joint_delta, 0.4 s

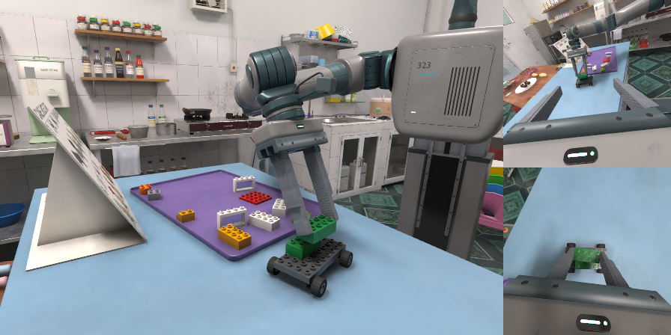R joints 77 23 -72 78 -90 78 -35, 710 -23 931, 3 44 -90, 100 -5 0, 62. L joints 31 56 -2 106 -61 79 -53, 563 305 1108, 25 -90 -35, -97 -20 -17, 128. Torso joints 685. Base. Camera 1102 204 1135, -70 -67 -26, -69 72 1

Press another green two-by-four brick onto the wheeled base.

R500473498459516513427490 L500500500501500500500500 B500500500
